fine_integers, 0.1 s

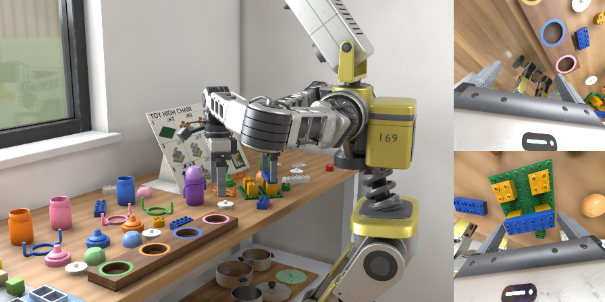R 328 -199 67, 0 0 -100, 51 -86 0, 107. L 310 290 173, 0 0 -100, 50 -87 0, 110. Base. Camera -157 1414 545, 36 -90 -23, -93 -37 0
32831,-19935,6745,-30240,-8374,49,10711,31045,29010,17277,-30323,-8151,21,11000,0,0,0

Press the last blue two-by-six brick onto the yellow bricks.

32643,-20545,9545,-30245,-8379,57,10711,31024,29015,17246,-30325,-8148,26,11000,-2,0,0
